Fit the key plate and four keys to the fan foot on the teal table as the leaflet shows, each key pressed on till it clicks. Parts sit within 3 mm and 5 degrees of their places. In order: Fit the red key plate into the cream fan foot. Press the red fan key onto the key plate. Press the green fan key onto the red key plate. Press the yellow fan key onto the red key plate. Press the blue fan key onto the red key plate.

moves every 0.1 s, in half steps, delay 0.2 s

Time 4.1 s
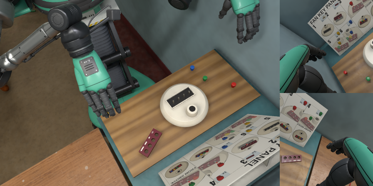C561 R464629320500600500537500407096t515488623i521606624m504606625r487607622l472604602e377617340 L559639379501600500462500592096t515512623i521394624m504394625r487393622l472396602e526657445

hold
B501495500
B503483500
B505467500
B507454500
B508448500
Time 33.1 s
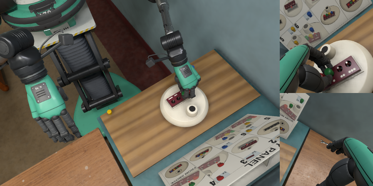C561 R438629305500600500537500407096t515488623i521606624m504606625r487607622l472604602e352617324 L521695352500600497450503586009t513464623i524440625m506440624r490457556l478458551e498655459

L500512500
L500516500
L501518502501500502500
L500518500t505477491
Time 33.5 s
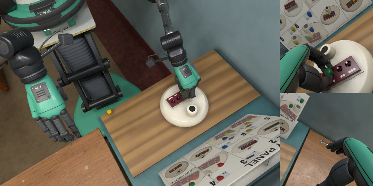C561 R438629305500600499537500407096t515488623i521606624m504606625r487607622l472604602e352617324 L521696352501600497450503586009t513464623i524441624m506441624r490457556l478458551e498655459

L500516500
L500512500
L500506500
L500500500
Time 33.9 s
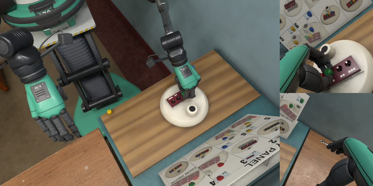C561 R438629305500600499537500407096t515488623i521606624m504606625r487607622l472604602e352617324 L522696352500600496450503586009t514465623i524441624m506441624r490457556l478458551e498656459

L500496500
Lt506477491i497513495m500511496
hold
hold
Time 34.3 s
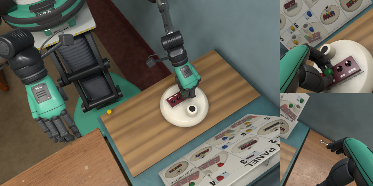C561 R438629305500600500537500407096t515488623i521606624m504606625r487607622l472604602e352617324 L522695352500600497450502586009t514465623i524441624m506441624r490457556l478458551e498655459

L498498501
Lt504482493i497510496m499508496
Lt501494498i499504499m500503499
L498500501t500501500i500499500m500499500
Lt500501500
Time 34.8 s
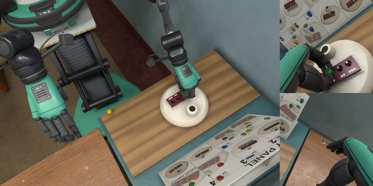C561 R438629305500600500537500407096t515488623i521606624m504606625r487607622l472604602e352617324 L522695352500600497450503586010t514465623i524440625m506440625r490457556l478458551e498655459

L498502501t500502500i500498500m500498500
Lt500502500i500498500m500498500
L500498500t501506500i500494500m500494500r500501501l500501501
L500486500i500494500m500494500r500501502
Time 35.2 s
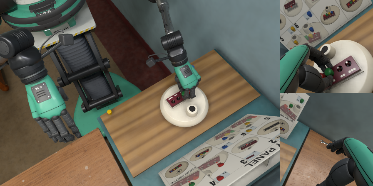C561 R438629305500600500537500407096t515488623i521606624m504606625r487607622l472604602e352617324 L521695352500600497450503586014t514467624i524438625m506438625r490457556l478458551e498655459

L497472499t501505500m500495500r500502506l501502505
L480458498500502500500i499499500m500498500r500501504l501501504
L458450494500504500500r500503504l501501506
L429460489500508500500t500501501m500501500r500501505
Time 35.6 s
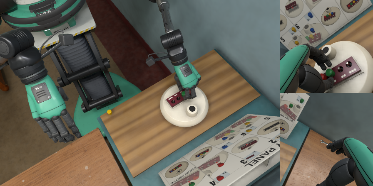C561 R438629305500600500537500407096t515488623i521606624m504606625r487607622l472604602e352617324 L521693352500600497450502586026t515473624i524432625m506432625r490458558l478459552e499655459

L405474484502512499500l500501504
L390488483502514499500l500500502
L388494483502516499500l500500501
L388498483503516501500r500500501
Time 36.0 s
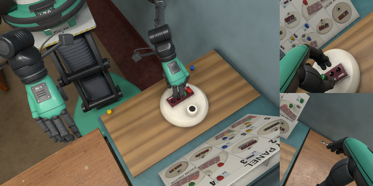C561 R438629305500600500537500407096t515488623i521606624m504606625r487607622l472604602e352617324 L511686350500600497453503588027t515474624i524433625m506432625r490460564l479461558e499656456

L388498483503516501500
L388498483500516500500
L388500483500516500500
L388502483500516500500
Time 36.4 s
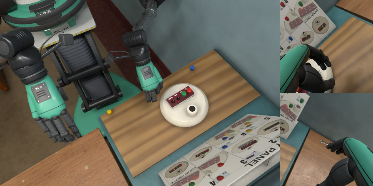C561 R438629305500600500537500407096t515488623i521606624m504606625r487607622l472604602e352617324 L484685347500600499464501593027t515474625i523433625m506432625r490460566l479461560e495661450

L390508483503516501500
L395520485503516501500
L405532486502512499500
L428544491500510500500
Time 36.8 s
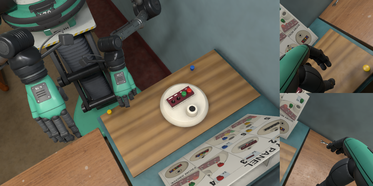C561 R438629305500600500537500407096t515488623i521606624m504606625r487607622l472604602e352617324 L461685343500600499475501597027t515474625i523433625m506432625r490460566l479461560e488667440

L454550494e485508500
L479544498e496504508
L494530500498502501500
L498516501
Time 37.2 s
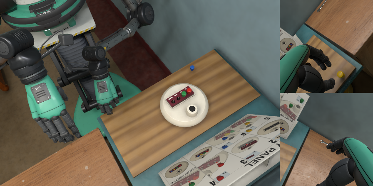C561 R438629305500600500537500407096t515488623i521606624m504606625r487607622l472604602e352617324 L446694341501600500482500598027t515474625i523433625m506433625r490460566l479461560e482670436

hold
hold
hold
L500510500
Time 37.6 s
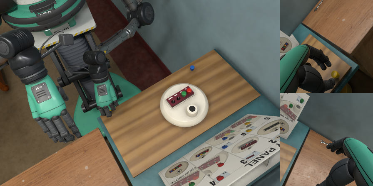C561 R438629305500600500537500407096t515488623i521606624m504606625r487607622l472604602e352617324 L445698341500600500483500599027t515474625i523433625m506433625r490460566l479461560e482671437

L500520500
L500528500
L499530498
L500524500
L500516500t500497500i500501500m500502500
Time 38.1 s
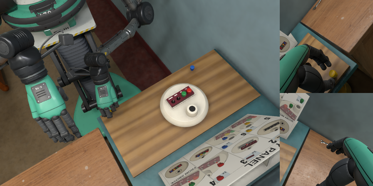C561 R438629305500600500537500407096t515488623i521606624m504606625r487607622l472604602e352617324 L445702341500600500483500599027t515474625i523433625m506433625r490460566l479461560e481671438

L500508500t500491500i500507500m500508500
L498504501t500489500i500510500m500511500
L498502501t500495500i500509500m500505500
Lt500500499i500504500
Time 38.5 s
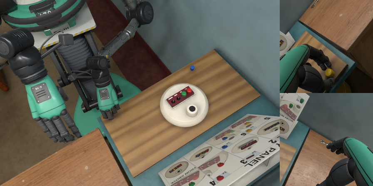C561 R438629305500600500537500407096t515488623i521606624m504606625r487607622l472604602e352617324 L445706341500600500483500598022t515471625i524434625m506435625r490460566l479461560e481671439

Lt501489497i499502499m499504498r500500499l500500499
Lt503478492i498506497m499509496r500500497l500500497
L501498502t503478492i498507497l501500497
L501488502t502480493i499509497m500510496r500500497
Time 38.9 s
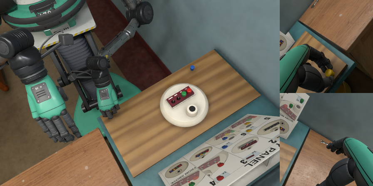C561 R438629305500600500537500407096t515488623i521606624m504606625r487607622l472604602e352617324 L444706341500600500483500598013t515468624i524441625m506440625r490460566l479461559e481671439

L502474499t501482494i499510497r500500497l501499498
L506452498500498500500l501500498
L515434501502494499500r500500497l500500498
L537426505502490499500t501481493r500500497l500500498
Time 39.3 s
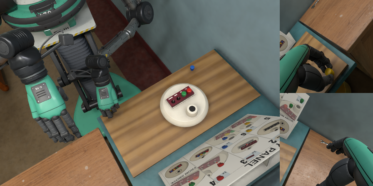C561 R438629305500600500537500407096t515488623i521606624m504606625r487607622l472604602e352617324 L445704341500600500483500598010t515464624i524439625m506440625r490460563l479461557e481671439

L561428508500488500500t502480492i498510496m499511495l500500498
L585444509500486500500t502477491i498511496m499512495r500499497l500499498
L600464510500486500500t502475489i497513495m499513493l500499498
L607484512502484499500t503474489
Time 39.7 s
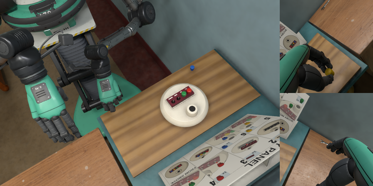C561 R438629305500600500537500407096t515488623i521606624m504606625r487607622l472604602e352617324 L452689342500600500477500597010t515465624i524440625m506440625r490460559l479460553e484670437

L609494513500484500500r499499499l500499499
L609498512500484500500i498514495m500513494
L607500512500484500500e534470533
L609500512502484499500t502474489r500498499
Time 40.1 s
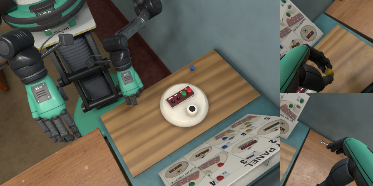C561 R438629305500600500537500407096t515488623i521606624m504606625r487607622l472604602e352617324 L473684344500600500466500594009t515465624i523440625m506441625r490459557l478459552e491665443

L609500513500484500500
L605504513500486500500
L598508511499488498500
L583512509499490498500
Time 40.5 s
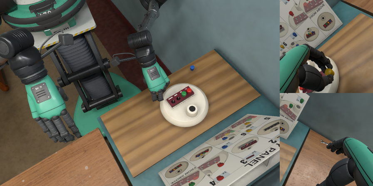C561 R438629305500600500537500407096t515488623i521606624m504606625r487607622l472604602e352617324 L496684346500600500456500590009t515465624i524440625m507441625r490457556l478458551e498659450

L564516509
L540518506500496500500t502475489i497512495
L522518503
L509512501
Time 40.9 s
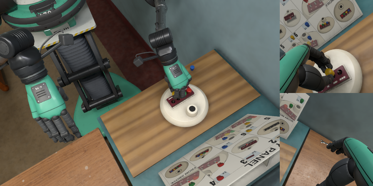C561 R438629305500600500537500407096t515488623i521606624m504606625r487607622l472604602e352617324 L513687348500600500450500587009t515465624i524440625m507441625r490457556l478458551e500656453

hold
Lt502474489i498514495
hold
hold
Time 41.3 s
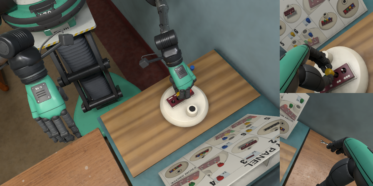C561 R438629305500600500537500407096t515488623i521606624m504606625r487607622l472604602e352617324 L516689349500600500449500586010t515465624i523440625m507441625r490457556l478458551e500656454

hold
L500500500499500498500
L498502501497500497500
L498506501496500495500
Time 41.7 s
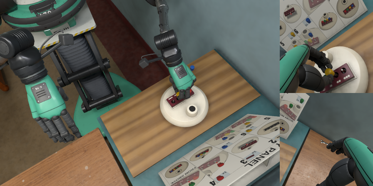C561 R438629305500600500537500407096t515488623i521606624m504606625r487607622l472604602e352617324 L516689349500600500449500586009t515465624i524440625m507441625r490457556l478458551e500656454

L498508501496500495500
L500510500
L500510500
L500510500
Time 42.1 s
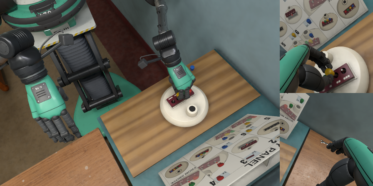C561 R438629305500600500537500407096t515488623i521606624m504606625r487607622l472604602e352617324 L516690349503600498449503586009t515465624i524440625m507441625r490457556l478458551e499656455

L500508500
L500508500
L498510501
L498510501
